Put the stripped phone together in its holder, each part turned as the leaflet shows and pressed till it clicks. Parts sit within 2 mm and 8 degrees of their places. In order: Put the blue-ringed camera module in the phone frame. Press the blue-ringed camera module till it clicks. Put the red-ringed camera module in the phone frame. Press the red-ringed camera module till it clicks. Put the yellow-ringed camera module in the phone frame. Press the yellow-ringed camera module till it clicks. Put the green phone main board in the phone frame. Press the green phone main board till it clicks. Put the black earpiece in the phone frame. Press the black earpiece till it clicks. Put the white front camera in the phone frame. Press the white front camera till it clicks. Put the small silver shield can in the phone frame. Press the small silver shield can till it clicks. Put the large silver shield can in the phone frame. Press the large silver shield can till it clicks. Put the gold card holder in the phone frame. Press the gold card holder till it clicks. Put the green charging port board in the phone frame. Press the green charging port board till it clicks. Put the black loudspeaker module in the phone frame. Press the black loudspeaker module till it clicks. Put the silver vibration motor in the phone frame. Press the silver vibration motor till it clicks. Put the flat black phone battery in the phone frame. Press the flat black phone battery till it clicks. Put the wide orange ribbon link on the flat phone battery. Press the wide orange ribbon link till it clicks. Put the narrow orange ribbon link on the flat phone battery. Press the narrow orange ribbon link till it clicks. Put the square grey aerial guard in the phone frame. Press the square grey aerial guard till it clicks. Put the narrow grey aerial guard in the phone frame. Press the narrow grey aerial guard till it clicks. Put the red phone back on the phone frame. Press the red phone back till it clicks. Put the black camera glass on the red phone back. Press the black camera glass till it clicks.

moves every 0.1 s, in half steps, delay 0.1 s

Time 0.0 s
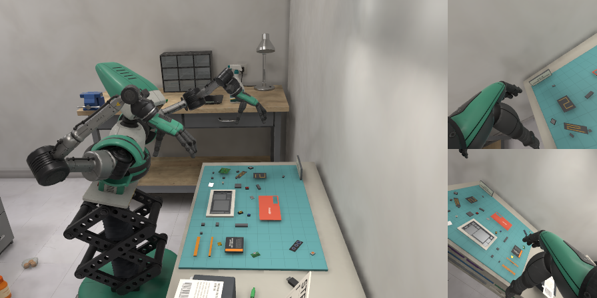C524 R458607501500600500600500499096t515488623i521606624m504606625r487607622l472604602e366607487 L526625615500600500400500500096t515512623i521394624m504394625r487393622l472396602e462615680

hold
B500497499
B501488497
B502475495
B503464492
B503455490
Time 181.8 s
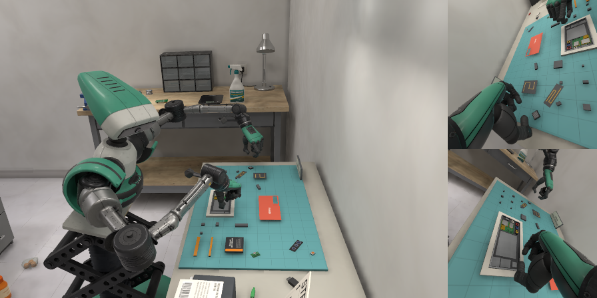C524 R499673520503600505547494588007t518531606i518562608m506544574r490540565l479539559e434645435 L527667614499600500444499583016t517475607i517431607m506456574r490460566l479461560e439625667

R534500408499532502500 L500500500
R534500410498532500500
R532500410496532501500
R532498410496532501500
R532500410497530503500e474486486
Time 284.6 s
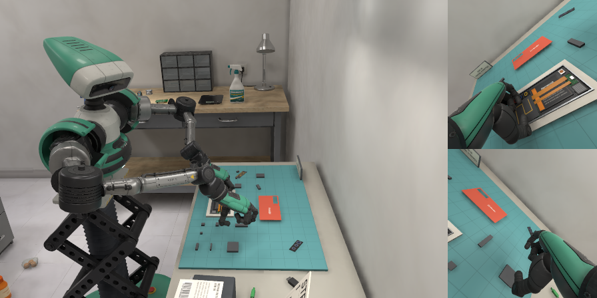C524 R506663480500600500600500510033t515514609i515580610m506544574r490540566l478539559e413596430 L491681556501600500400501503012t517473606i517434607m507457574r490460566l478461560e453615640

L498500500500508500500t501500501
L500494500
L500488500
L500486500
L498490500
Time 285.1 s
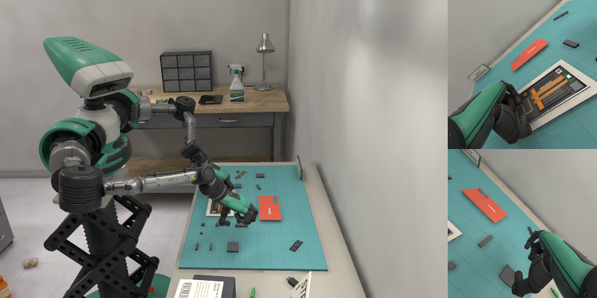C524 R506663479500600500600500510033t515514609i515580610m506544574r490540566l478539559e413596430 L491679556501600500400501508012t518472607i517433608m507457574r490460566l478461560e453614641

hold
hold
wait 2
L500502500
L500504500500498500500
L500508500500496500500
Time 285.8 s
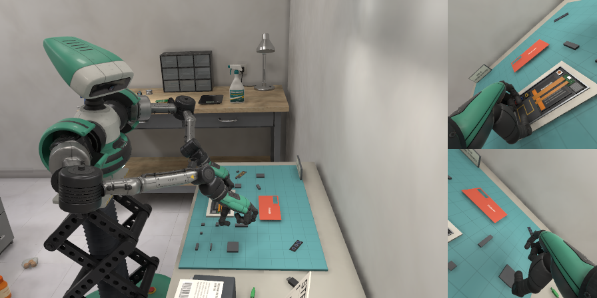C524 R506663479500600500600500510033t515514609i515580610m506544574r490540566l478539559e413596430 L491679556501600500400501508012t518472607i517433608m507457574r490460566l478461560e453614641

L500508502500494500500
L500508502
L500508500
L500506500500504500500
L500504500500512500500
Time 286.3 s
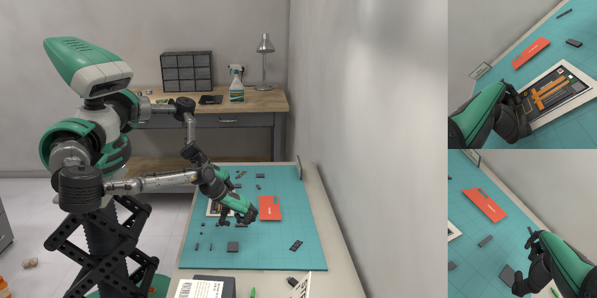C524 R506663479500600500600500510033t515514609i515580610m506544574r490540566l478539559e413596430 L491681556501600500400501505012t518472606i517433607m507457574r490460566l478461560e453616641

L498506500500512500500
L499510502
L499514502t499501500
L497518503502502501500
L497522503t499501501
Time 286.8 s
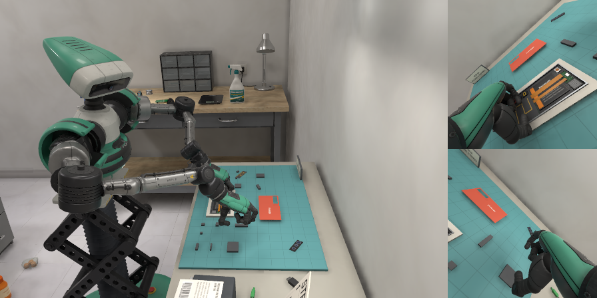C524 R505663479500600500600500510033t515514609i515580610m506544574r490540566l478539559e413596430 L491681556502600500401502511012t518472605i517433607m507457574r490460566l478461560e452615642

L497526505
L497528505500500502500i500500502
L502500500500500500500t499501502
Lt499501503i500500503
hold
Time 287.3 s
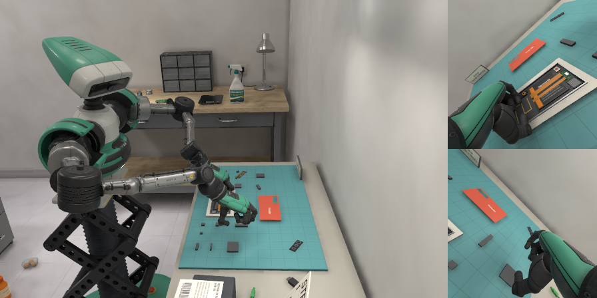C524 R505663479500600500600500510033t515514609i515580610m506544574r490540566l478539559e413596430 L491681556502600500401502512013t517473606i517433608m507457574r490460566l478461560e452616642

hold
Li499499501
L499506502
L499504502500500502500
L497492503
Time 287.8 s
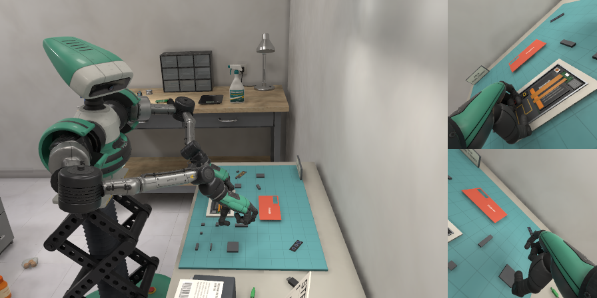C524 R506663479500600500600500510033t515514609i515580610m506544574r490540566l478539559e413596430 L491681556502600500401502512012t517473607i517434608m507457574r490460566l478461560e452616642

L497482503t500501500
L498482500i500500499
Lt500500499
hold
hold
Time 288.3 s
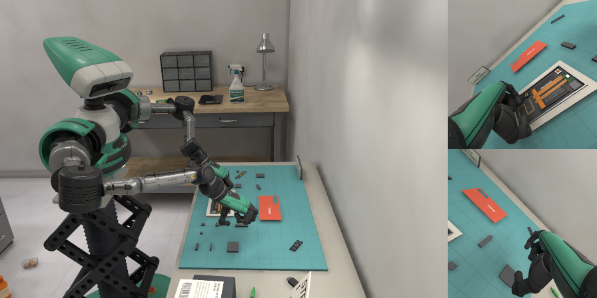C524 R506663479500600500600500510033t515514609i515580610m506544574r490540566l478539559e413596430 L490678556501600500401501512013t517473606i517433608m507457574r490460566l478461560e452615643

L507490513500504500500t500503500i500497500
L515480529498510500500
L527480551496516501500
L537488571495522503500e452474567
L543494584493526504500e442476569
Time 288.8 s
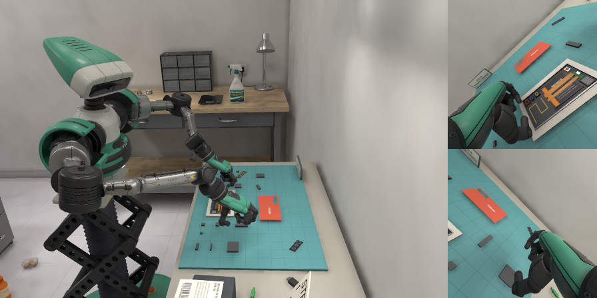C524 R506663479500600500600500510033t515514609i515580610m506544574r490540566l478539559e413596430 L496675566500600498403500523017t517476606i517431608m507457574r490460566l478461560e445611653

L545496588492528502500e442480561
L546500590493528504500e448484549
L547500587493528504500e457486537
L544504582495526503500
L538508573495522503500
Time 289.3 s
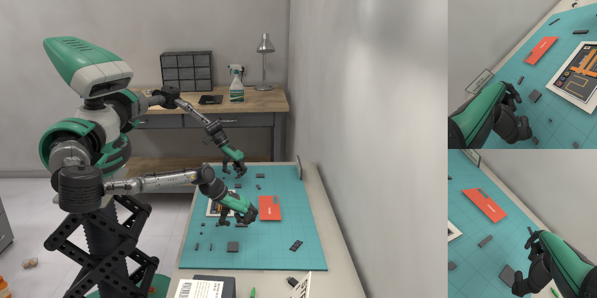C524 R506663479500600500600500510033t515514609i515580610m506544574r490540566l478539559e413596430 L508675589495600492412499547017t517476606i517431608m507457574r490460566l478461560e433607665

L529512555496518501500
L521516536498512500500
L510516518498506500500
L503512505
L500506500500502500500
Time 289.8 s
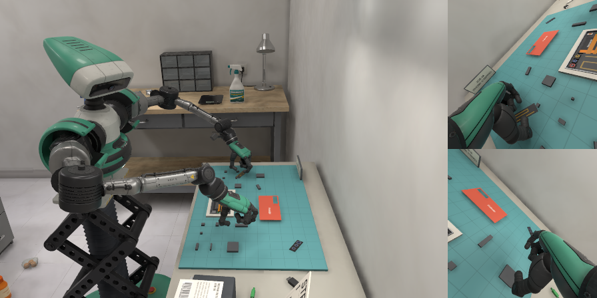C524 R506663479500600500600500510033t515514609i515580610m506544574r490540566l478539559e413596430 L513679598493599490417500555017t517476606i517431608m507457574r490460566l478461560e432608666

hold
hold
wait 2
L500510498
L500518498500500502500
L500520498
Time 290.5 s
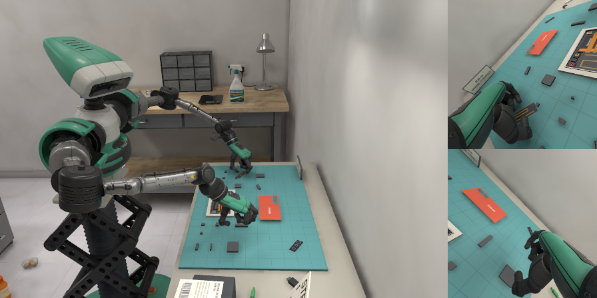C524 R506663479500600500600500510033t515514609i515580610m506544574r490540566l478539559e413596430 L513681598493599490417500556017t517476606i517431608m507457574r490460566l478461560e432609665

L500514500
L498510500
L498506500
hold
hold
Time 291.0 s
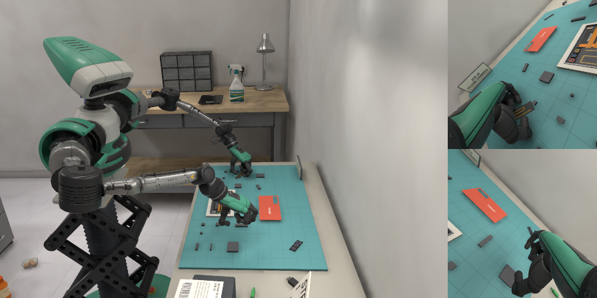C524 R506663479500600500600500510033t515514609i515580610m506544574r490540566l478539559e413596430 L513683598492599490417499556017t517476606i517431608m507457574r490460566l478461560e433609665

Lt500498500i500503500
Lt500495500i500505500
hold
Lt501496500i501505500
L500502500i501505500
Lt501498500i501505500
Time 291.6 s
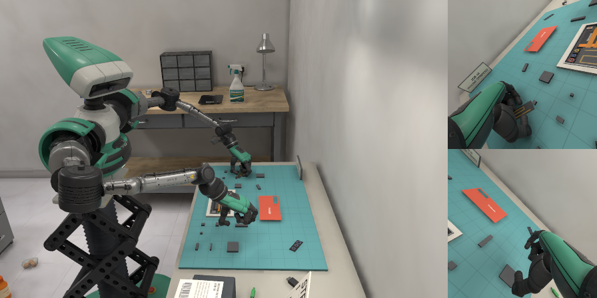C524 R506663480500600500600500510033t515514609i515580610m506544574r490540566l478539559e413596430 L513683598492599490417499556010t517472606i518437608m507457574r490460566l478461560e433609665

Lt500497500i500505500
Lt500501500i500501500
Lt500498499i500502499m500499499r500500498l501500498
Lt500497498i500503498m500500497r500500497l501500497
Lt500495498i500504498m500500497
Li501505498m500500497r500500497l501500497
Lt500497498m500500497r500500497
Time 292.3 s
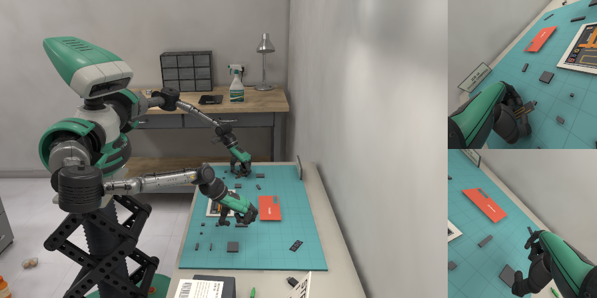C524 R506663479500600500600500510033t515514609i515580610m506544574r490540566l478539559e413596430 L513683598492599490417499556008t518471607i518438608m507457571r490460563l479461557e433609665

Lm500500497l500500498
Lm500500497r500499497l500500498
L500502500
L500496500m500499498r500499498l500499498
L500486498
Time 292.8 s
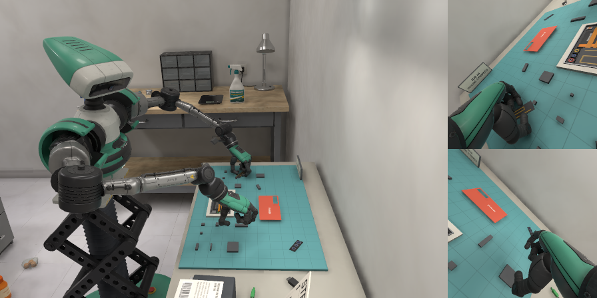C524 R506663479500600500600500510033t515514609i515580610m506544574r490540566l478539559e413596430 L513683598492599490417499556008t518470607i518438608m507456566r490459559l479461554e433609665

L498470492502502500500
L493458481500508500500m500500499r500499499l500499499
L486460458500518500500
L477468438500526500500t500497499i500504499r500499499
L476478425500530500500i500502500
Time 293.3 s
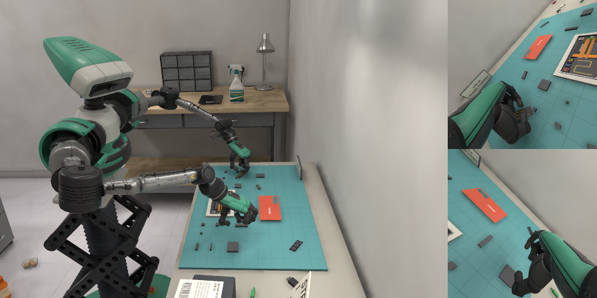C524 R506663480500600500600500510033t515514609i515580610m506544574r490540566l478539559e413596430 L510675591492599491423499563004t518468605i519443606m507456565r490458558l478459552e434608664

L476490424500532500500t500497502i500502502m500501510r500502509l501502507
L482498451500520500500t500496502i500503502r500502509
Lt500496501i500504501
Lt500496500i501504500l500500502
L499500502500500500500t500500499i500498500
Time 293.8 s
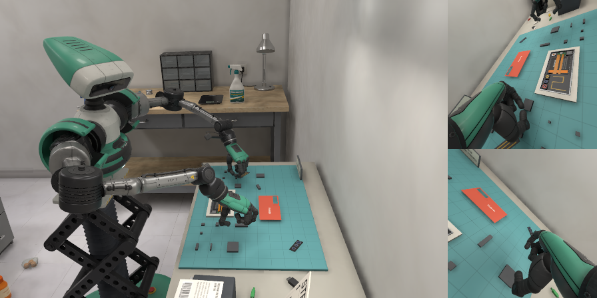C524 R506663479500600500600500510033t515514609i515580610m506544574r490540566l478539559e413596430 L506673579490599493435499576000t518463607i519447608m507457574r490460566l479461559e438608660

L505502513500496500500t500507500i499489499
L514506532500490500500t500512501i498484500
L523510554500486500500t499511500i498486500
L529512569498482500500t499508500
L528516565498482500500
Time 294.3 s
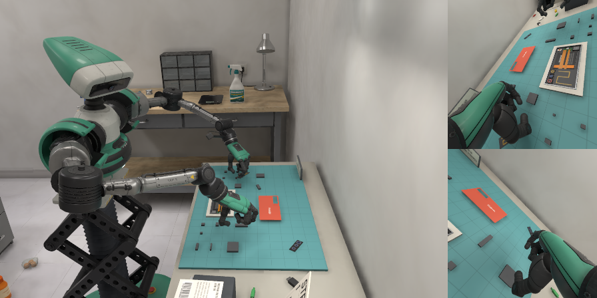C524 R506663479500600500600500510033t515514609i515580610m506544574r490540566l478539559e413596430 L510675587491599492429499571015t517474606i517431608m507457575r490460566l479461560e435609663

L522518548500486500500
L513516530500492500500
L508512515500496500500
L501508506
L500504502501498498500
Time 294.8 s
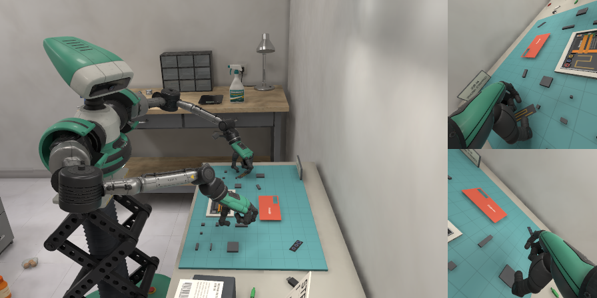C524 R506663479500600500600500510033t515514609i515580610m506544574r490540566l478539559e413596430 L514679597491599491423499564018t517476607i517430608m507457575r490460566l479461560e433610664

L501500504
L501498504500498500500
hold
L500500500
hold
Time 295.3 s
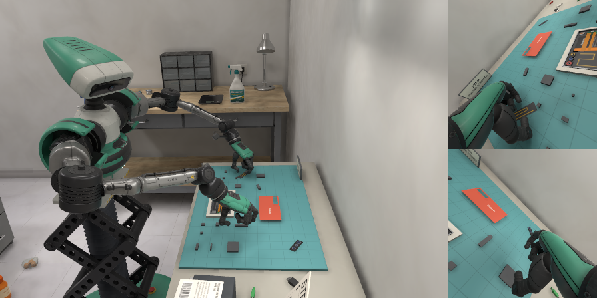C524 R506663479500600500600500510033t515514609i515580610m506544574r490540566l478539559e413596430 L514679598492599491422499562018t517476607i517430608m507457575r490460566l479461560e433610664

hold
L501510498500502500500
L505518495
L503518497
L502514500
L500510500
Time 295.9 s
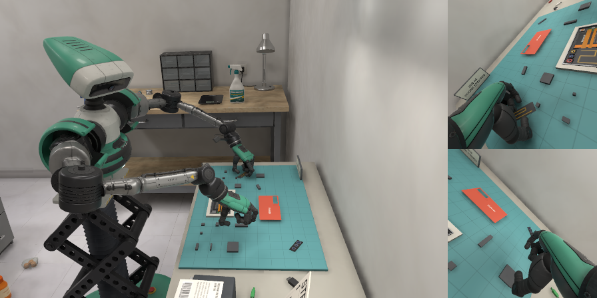C524 R506663479500600500600500510033t515514609i515580610m506544574r490540566l478539559e413596430 L515683597492599491423499563018t517476607i517430608m507457575r490460566l479461560e434612663

L498506500
hold
Li500501500
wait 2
Lt501495500i501505500
hold
Li501505500
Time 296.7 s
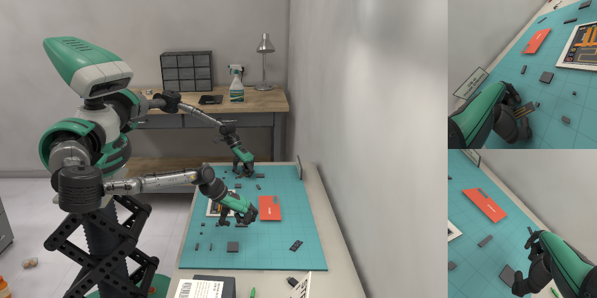C524 R506663479500600500600500510033t515514609i515580610m506544574r490540566l478539559e413596430 L515683597492599491422499563015t517475606i517432608m507457575r490460566l479461560e434612663

Li500505500
Li500505500
Lt500497500i500505500
Lt500496500i501505500
L500502500t499500500i500501500
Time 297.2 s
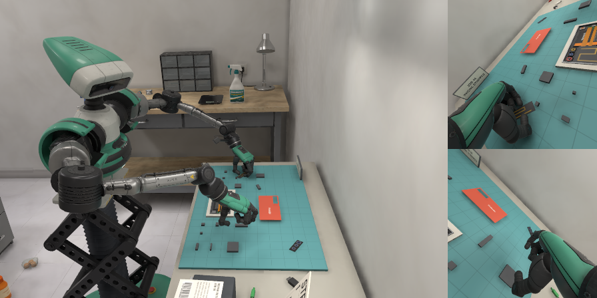C524 R506663479500600500600500510033t515514609i515580610m506544574r490540566l478539559e413596430 L515683597492599491422499563009t518472607i518439608m507457575r490460566l479461560e434612663

Lt500497498i501503498m500500498r500500498l500500499
Lt500496498m500500497r500500497l501500497
L500502500m500500497r500500497
Li500504498m500500497r500500497l501499497
Lm500500497r500500497
Lt500498498m500500497r500500497l500500498
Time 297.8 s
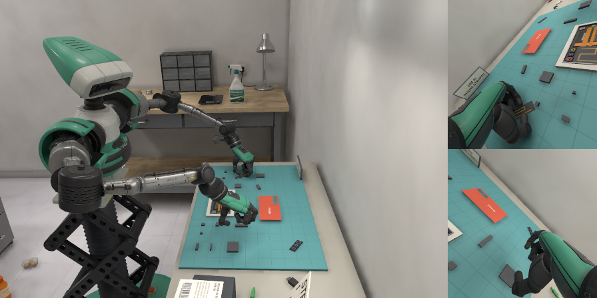C524 R506663479500600500600500510033t515514609i515580610m506544574r490540566l478539559e413596430 L515683597492599491422499563008t518470607i518438608m507457570r490460562l479460556e434612663

Lm500500497r500500497l500500498
L500500500
L500498500m500500497r500499498l500499498
L500494500
L500488500
L500486500t499498499m500499499r500499499
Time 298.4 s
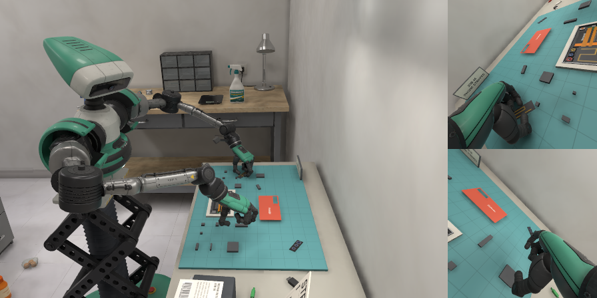C524 R506663479500600500600500510033t515514609i515580610m506544574r490540566l478539559e413596430 L515683597492599491422499563008t518470607i518438608m507457565r490459558l479459553e434612663

L500484500
L500484500
L500484500
L500488500
L498492500
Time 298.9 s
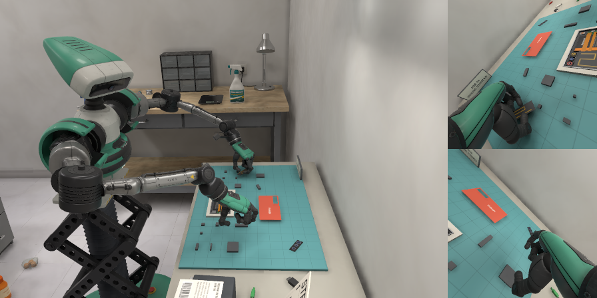C524 R506663479500600500600500510033t515514609i515580610m506544574r490540566l478539559e413596430 L515679597492599491422499563009t518470607i518438608m507456564r490458558l479459552e434611664

hold
hold
hold
L500496498500502500500
L499490494
L494484485500506500500
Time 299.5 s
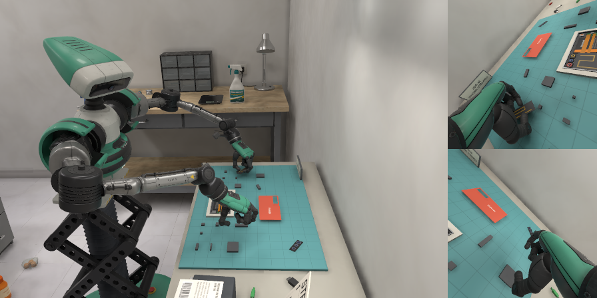C524 R506663479500600500600500510033t515514609i515580610m506544574r490540566l478539559e413596430 L515677597492599491423499564009t518470607i518438608m507456564r490458558l479459552e434610664

L489482472500510500500
L486482456501514498500
L480486443501520498500
L476492434501524498500
L473498430501524498500e526498478
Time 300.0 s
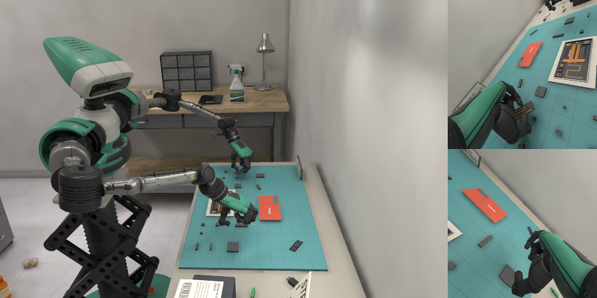C524 R506663479500600500600500510033t515514609i515580610m506544574r490540566l478539559e413596430 L511673586492599493432500573009t518470607i518438608m507456564r490458558l479459552e437610661

L473498430501524498500
L475498430501524498500
L473500430501526498500
L475500430501526498500
L475500430501524498500
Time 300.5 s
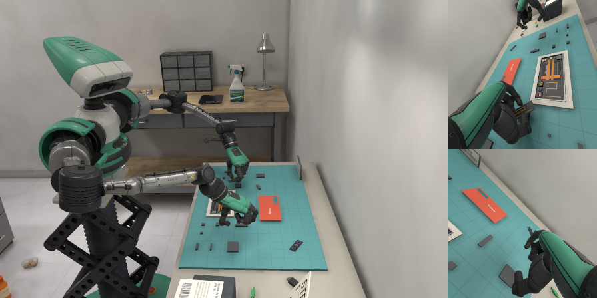C524 R506663479500600500600500510033t515514609i515580610m506544574r490540566l478539559e413595430 L504673567493600497451500587009t518470607i518438608m507456564r490458558l479459552e445611653

L473500430501524496500
L473498430501524496500e530500460
L475498430499524496500e529498458
L475498430499524496500
L473500430501524498500
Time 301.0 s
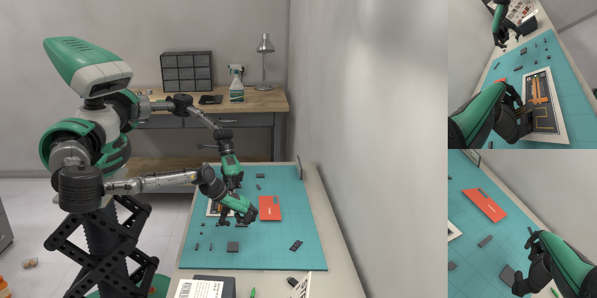C524 R506663479500600500600500510033t515514609i515580610m506544574r490540566l478539559e413596430 L497673548496600499473500596009t518470607i518438608m507456564r490458558l479459552e453612642

L473500430501526498500
L474502432499524496500
L477508438499522496500
L481512445499520496500
L484514461500514498500e510506465
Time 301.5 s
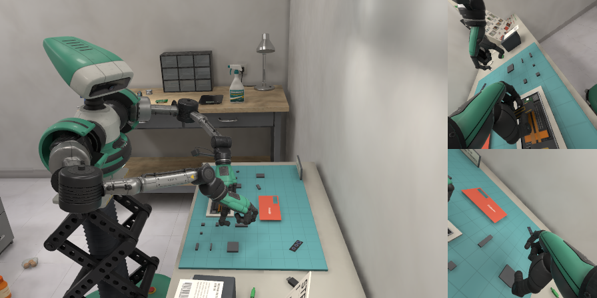C524 R506663479500600500600500510033t515514609i515580610m506544574r490540566l478539559e413596430 L491675530499600500495500600009t518470607i518438608m507456564r490458558l479459552e458616628

L490516476500508498500e507504478
L495514489e504506489
L497512497e501506496
hold
L500502500
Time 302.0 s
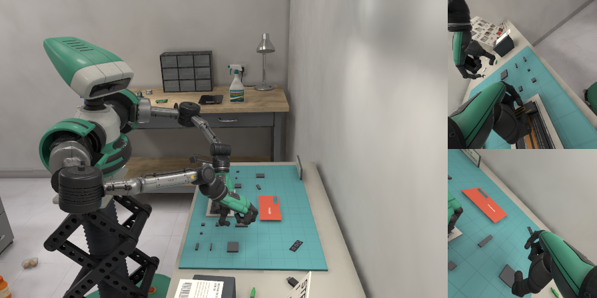C524 R506663479500600500600500510033t515514609i515580610m506544574r490540566l478539559e413596430 L489678525500600500500500600009t518470607i518438608m507456564r490458558l479459552e459617625

hold
hold
hold
L500502502501504506500
L499506502499508515500
L499508502498510519500t498498498i501505498r499499500
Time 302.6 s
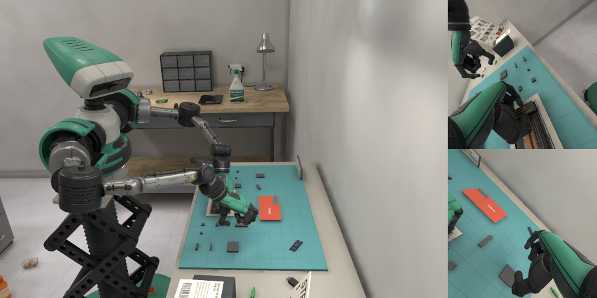C524 R506663479500600500600500510033t515514609i515580610m506544574r490540566l478539559e413596430 L489679525497600500502500600009t518470607i518438608m507456564r490458558l479459552e459618624

L499506502
L498504500501502504500
L498504500
L500504500
L500504500
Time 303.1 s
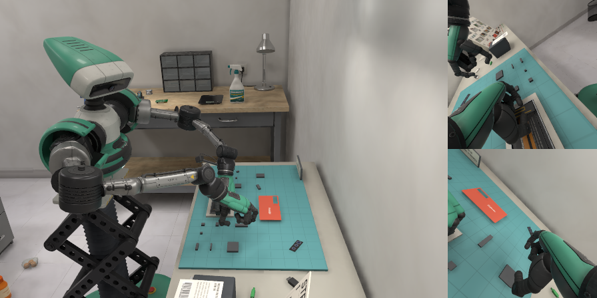C524 R506663479500600500600500510033t515514609i515580610m506544574r490540566l478539559e413596430 L488681526489599500506500600008t517470607i518438608m507456564r490458558l478459552e459620622

hold
hold
Lt500499499i500503499
Li500501500
Lt500501500i500499500
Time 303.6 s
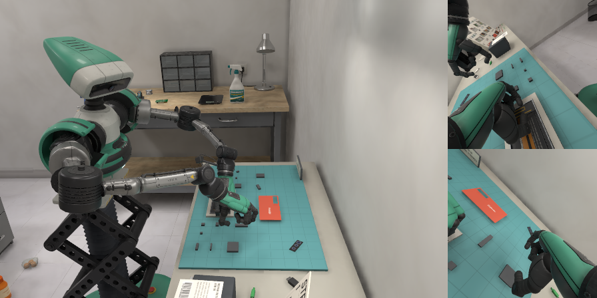C524 R506663479500600500600500510033t515514609i515580610m506544574r490540566l478539559e413596430 L488681525489599500506500600009t517470607i518438608m507456564r490458558l478459552e459620622

Lt500502500i500498500
Lt500503500i500497500
Lt500503500i500497500
Lt500501500i500497500
hold
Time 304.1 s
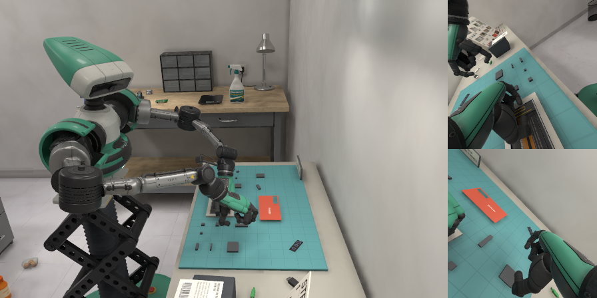C524 R506663479500600500600500510033t515514609i515580610m506544574r490540566l478539559e413596430 L489681526489599500506500600013t517474607i518435608m507456564r490458558l478459552e459620622

Li499498501
L500496500m500500502r500500502l500500502
L500494500i499499500m500501506r500500503l501502503
Lm500501507r500499504l501503503
Lm500500506r500502505l501502503
